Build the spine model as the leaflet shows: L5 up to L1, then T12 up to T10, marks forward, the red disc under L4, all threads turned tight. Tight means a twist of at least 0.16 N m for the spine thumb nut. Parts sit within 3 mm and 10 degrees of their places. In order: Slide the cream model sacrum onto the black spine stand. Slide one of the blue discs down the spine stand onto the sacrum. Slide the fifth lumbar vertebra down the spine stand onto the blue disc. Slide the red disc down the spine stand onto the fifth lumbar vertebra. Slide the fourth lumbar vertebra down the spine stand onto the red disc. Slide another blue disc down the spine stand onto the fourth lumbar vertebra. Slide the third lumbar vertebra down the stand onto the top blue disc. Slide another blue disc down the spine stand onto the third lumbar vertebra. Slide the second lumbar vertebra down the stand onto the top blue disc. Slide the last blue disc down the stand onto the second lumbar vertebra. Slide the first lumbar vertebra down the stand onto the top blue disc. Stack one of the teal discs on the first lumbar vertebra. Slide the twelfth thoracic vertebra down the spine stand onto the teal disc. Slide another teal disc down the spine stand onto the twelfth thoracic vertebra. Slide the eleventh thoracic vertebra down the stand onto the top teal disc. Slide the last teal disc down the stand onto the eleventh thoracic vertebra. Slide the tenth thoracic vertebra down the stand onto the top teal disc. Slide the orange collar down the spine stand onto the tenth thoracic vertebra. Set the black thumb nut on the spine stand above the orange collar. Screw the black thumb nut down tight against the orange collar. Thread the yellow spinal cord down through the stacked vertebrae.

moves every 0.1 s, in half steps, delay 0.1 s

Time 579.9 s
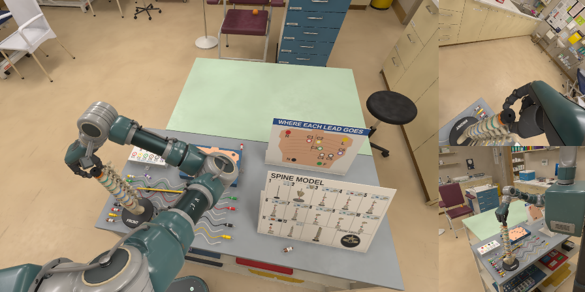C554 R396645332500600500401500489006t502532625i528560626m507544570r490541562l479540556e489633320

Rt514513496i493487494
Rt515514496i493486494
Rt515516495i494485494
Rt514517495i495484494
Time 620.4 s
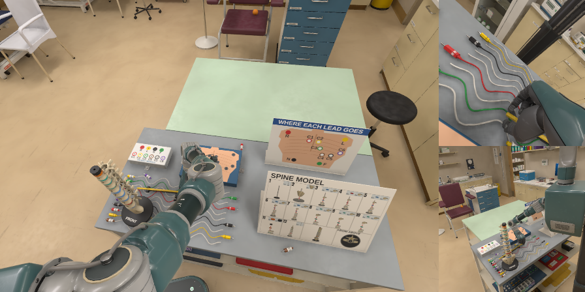C554 R460738353500600500487500401008t515531624i515563625m506544575r490541566l479539560e481641318

R497508497
R499498497
hold
R499498497500500500500
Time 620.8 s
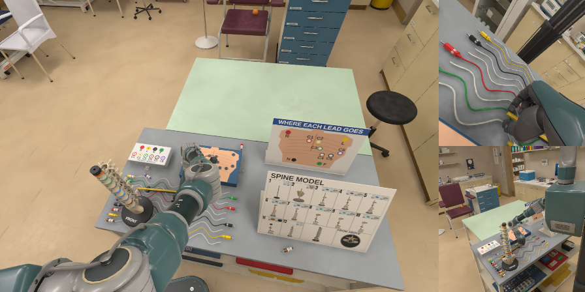C554 R460739353500600500487500401007t515531624i515563625m506544575r490541566l479539560e480642318

hold
hold
hold
R500494496
R500492496
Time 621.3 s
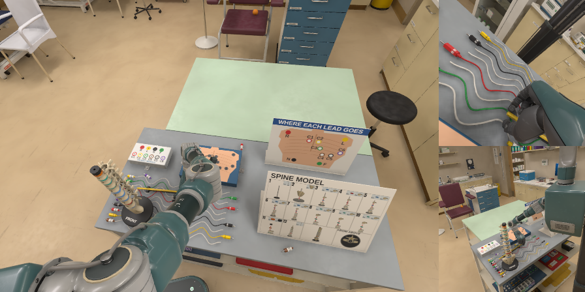C554 R460739353500600500487500401008t515531624i515563625m506544575r490541566l479539560e480642318

R499492497
hold
hold
R499498497
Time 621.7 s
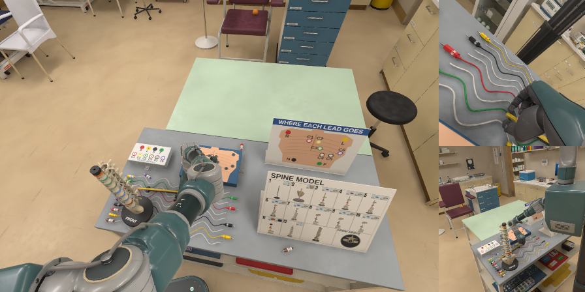C554 R460738353500600500487500401008t515531624i515563625m506544575r490541566l479539560e481641318

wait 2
Rt500505500i500495500
hold
Rt500505500i500495500
Rt500504500i501495500
Rt500504500i501495500
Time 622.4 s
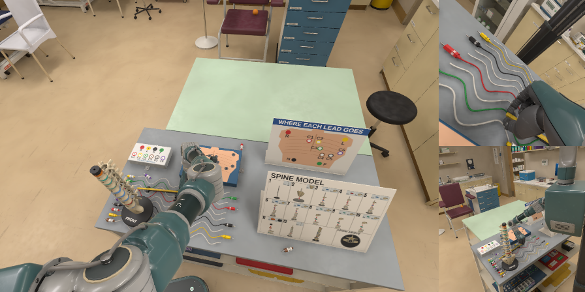C554 R460738353500600500487500401001t515535624i516558626m506544575r490541566l479539560e481641318

Rt500501500i500498500
Rt501504499i501495498m500500498r500500498l500500498
Rm500500497r500500497
Rt501506498i501494498m500500497l501500497
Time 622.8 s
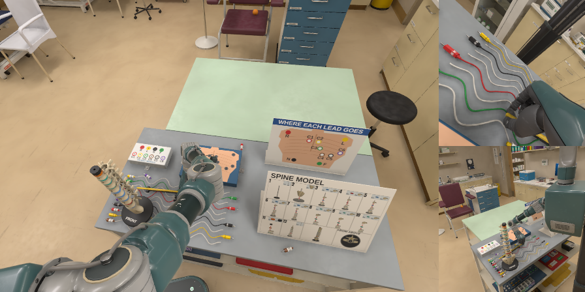C554 R460738353500600500487500401000t515536625i516556626m506544574r490541566l479539559e481641318

Rt500506498m500500497r500500497
R499492497m500500497l500501498
R497482497r500501498
R494464500
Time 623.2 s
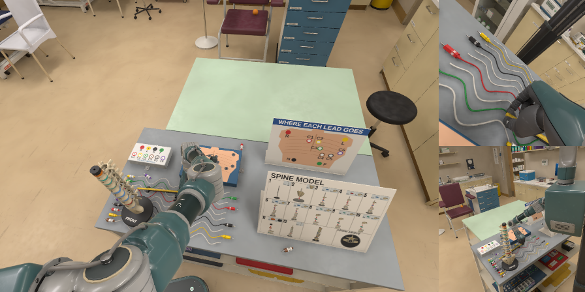C554 R460737353500600500487500401000t515537624i516556626m506544570r490541562l479539556e481641318

R490444503500498500500
R487424506
R483410506500496500500
R475404509500496500500e524456514
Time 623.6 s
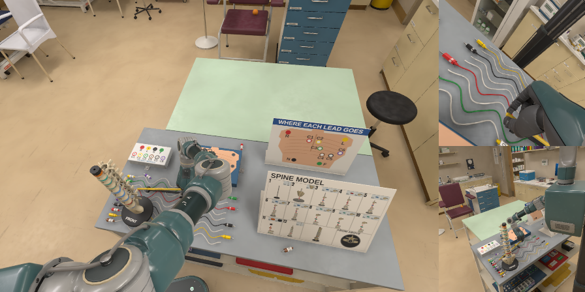C554 R458727353500600500488500401000t515537624i516556626m506544569r490541561l478540556e488636318

R469402513500494500500e512456518
R464404516498494499500e501460520
R458406513498494499500e494466521
R452410513498494499500e485470522
